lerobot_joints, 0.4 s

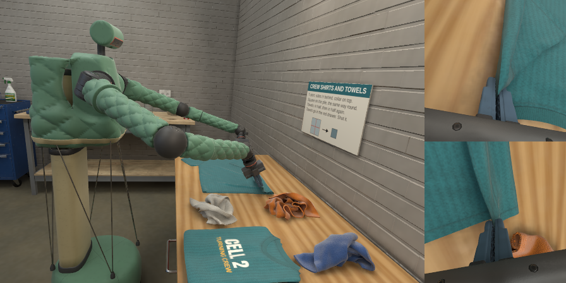R joints 68 48 -86 92 -129 58 -36, 915 -308 855, 49 0 -87, 87 0 49, 2. L joints 68 33 -80 43 127 -72 -96, 998 321 832, 0 -71 -70, -100 1 0, 2. Torso joints 755. Base. Camera 443 -1503 1387, 16 96 -24, 99 -15 7
{"right_j1.pos": 67.7, "right_j2.pos": 48.3, "right_j3.pos": -85.8, "right_j4.pos": 91.6, "right_j5.pos": -129.5, "right_j6.pos": 58.1, "right_j7.pos": -36.3, "right_grip.pos": 2, "left_j1.pos": 67.6, "left_j2.pos": 33.4, "left_j3.pos": -80.2, "left_j4.pos": 42.8, "left_j5.pos": 126.5, "left_j6.pos": -72.3, "left_j7.pos": -95.8, "left_grip.pos": 2, "t1.pos": 754.5, "forward.pos": 0.0, "left.pos": 0.0, "turn_left.pos": 0.0}

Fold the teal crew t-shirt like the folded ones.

{"right_j1.pos": 64.2, "right_j2.pos": 49.7, "right_j3.pos": -85.7, "right_j4.pos": 94.4, "right_j5.pos": -138.6, "right_j6.pos": 54.5, "right_j7.pos": -30.0, "right_grip.pos": 2, "left_j1.pos": 67.6, "left_j2.pos": 33.4, "left_j3.pos": -80.2, "left_j4.pos": 42.6, "left_j5.pos": 126.5, "left_j6.pos": -72.4, "left_j7.pos": -95.9, "left_grip.pos": 0, "t1.pos": 754.6, "forward.pos": 0.1, "left.pos": 0.0, "turn_left.pos": 0.0}
